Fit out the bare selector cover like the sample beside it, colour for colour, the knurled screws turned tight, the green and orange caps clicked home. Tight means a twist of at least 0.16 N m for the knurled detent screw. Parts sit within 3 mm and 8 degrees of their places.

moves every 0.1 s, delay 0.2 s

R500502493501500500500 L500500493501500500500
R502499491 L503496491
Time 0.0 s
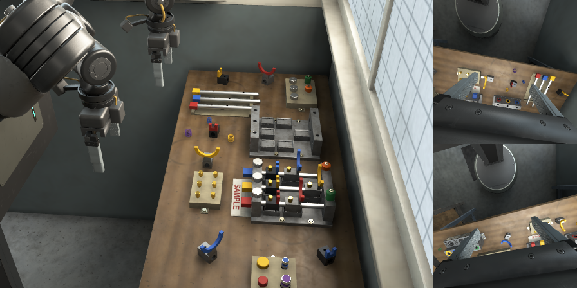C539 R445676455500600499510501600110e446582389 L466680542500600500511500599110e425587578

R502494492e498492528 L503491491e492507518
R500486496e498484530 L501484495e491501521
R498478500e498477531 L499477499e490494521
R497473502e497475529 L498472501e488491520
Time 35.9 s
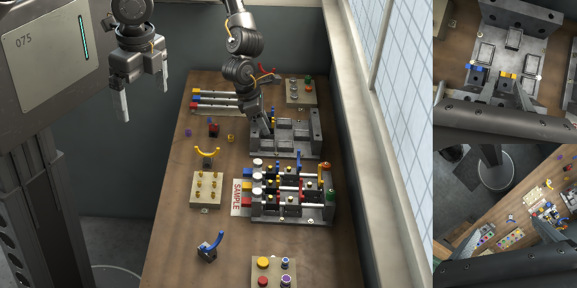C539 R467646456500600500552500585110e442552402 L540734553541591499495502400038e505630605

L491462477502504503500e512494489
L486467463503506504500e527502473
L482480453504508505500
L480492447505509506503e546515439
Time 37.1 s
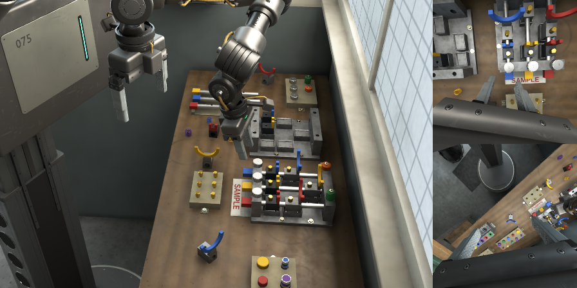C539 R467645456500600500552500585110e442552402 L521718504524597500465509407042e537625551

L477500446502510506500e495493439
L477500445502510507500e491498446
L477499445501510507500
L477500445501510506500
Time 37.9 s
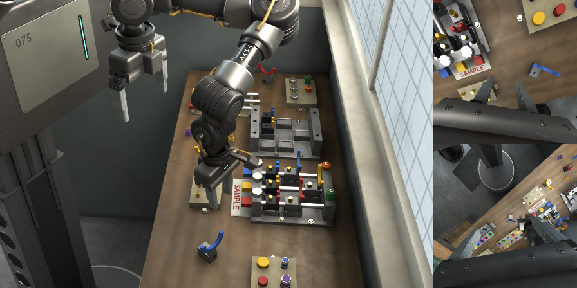C539 R467645456500600500552500585110e442552402 L504718460507600501440505420046e533620503

L486512465500506504500
L492514481500503502500
L497509493499501501500
hold
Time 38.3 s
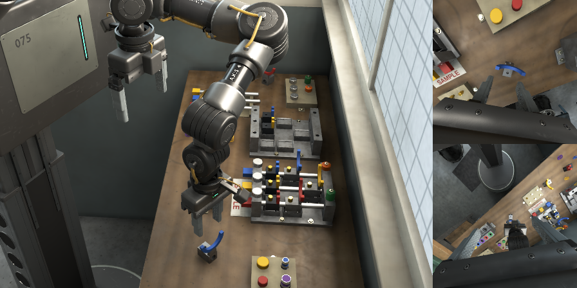C539 R466645456500600500552500585110e442552402 L498721443500600501431501427049e526623488

L500500501
hold
L500501500500500500493
L499510501
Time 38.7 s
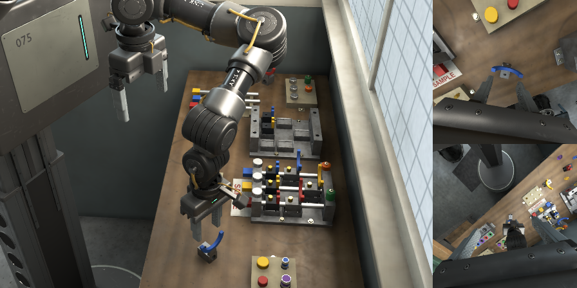C539 R467645456500600500552500585110e442552402 L498722442500600500431500428049e526625487

L498520502500501500500e497511497
L498527502
L499529501
L499528500
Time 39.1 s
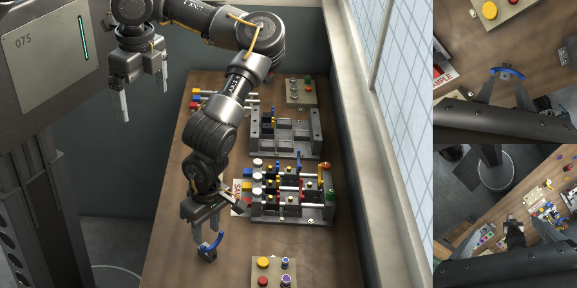C539 R467646456500600500552500585110e442552402 L497726442500600500431500428042e525627487

L500525500
L500519500
L500513500
L500506500
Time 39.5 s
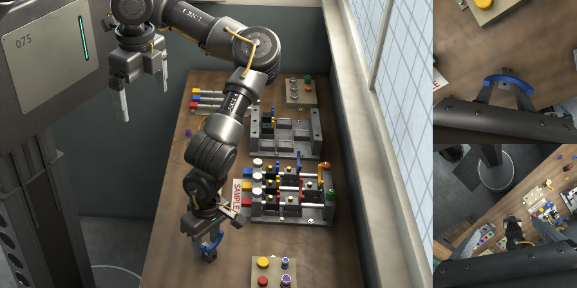C539 R467645456500600500552500585110e441552402 L497739442500600500430500428042e523635486

L499502500
hold
L499500500500500500460
L500500500500500500460
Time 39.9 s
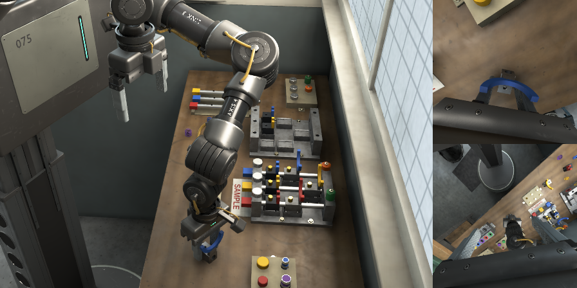C539 R467645456500600500552500585110e441552402 L497741442500600500430500428042e523638486

L500500500500500500460
hold
L500500500500500500472
hold
L500498500
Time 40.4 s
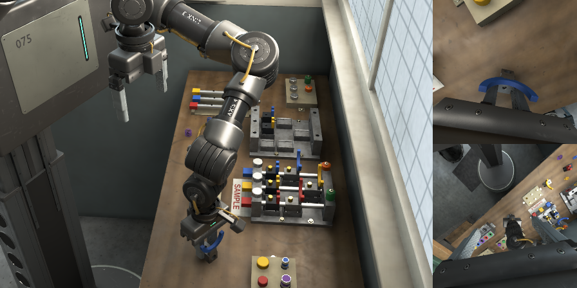C539 R467645456500600500552500585110e442552402 L497741442500600500430500428025e523638486

L500486500
L500472500
L502458504500499500500
L505451510500498500500
L511455522500496500500
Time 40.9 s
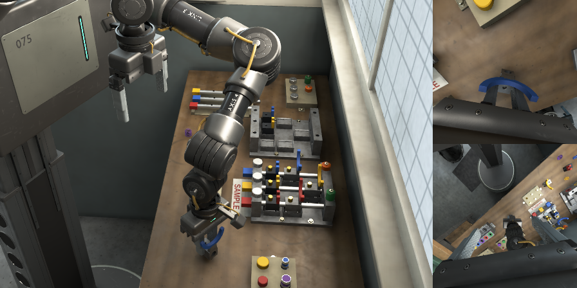C539 R467646456500600500552500585110e442552402 L497736442500600500430500428025e524634486

L516465534501495500500e519470532
L522479544501493500500e521481543
L525490549500492500500e520487548
L525499553500491500500e519495555
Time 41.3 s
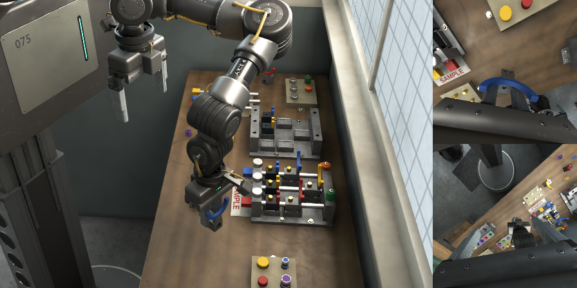C539 R466645456500600500552500585110e442552402 L500719450500600500434500425025e530622495

L524498551500491500500
L524499551501491500500
L524500551501492500500
L525500551500492500500
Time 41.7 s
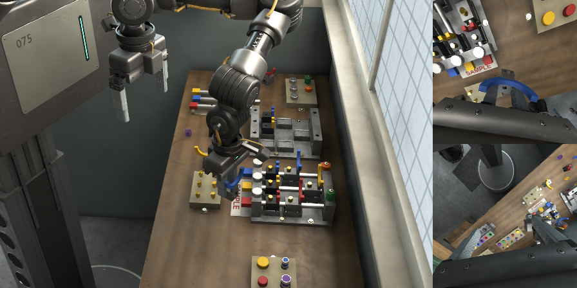C539 R467645456500600500552500585110e442552402 L510716471500600499443500418025e537618517

L525500551500491500500
L525500551500491500500
L525500551501492500500e494495558
L525499551500492500500e489494558
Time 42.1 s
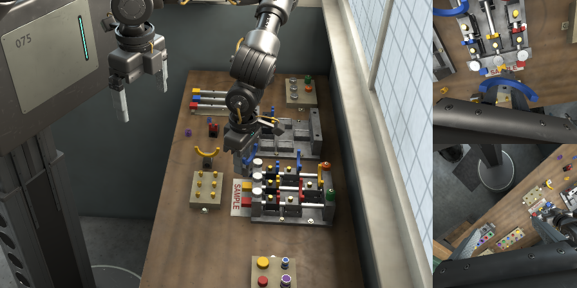C539 R467645456500600500552500585110e442552402 L518716489500600500452500412025e538618541

L524499551500491500500
L524499551500491499500
L524500551501492499500
L524500551501492500500
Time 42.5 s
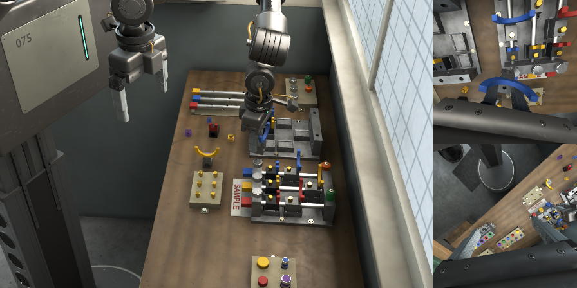C539 R467646456500600500552500585110e442552402 L529716513500600499464499407025e533616565

L525500551500491500500
L525499551500491500500
L525499551500491499500e479498534
L524500550501491500500
